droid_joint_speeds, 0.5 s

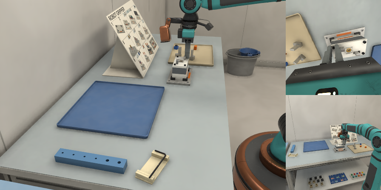R joints -14 -7 106 0 81 0, 570 123 87, 0 0 -100, -24 97 0, 11. Camera 254 1189 495, 39 -78 -48, -90 -44 -2

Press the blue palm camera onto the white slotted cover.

[0.06, 0.01, -0.14, 0.00, 0.13, -0.18, 0.90]
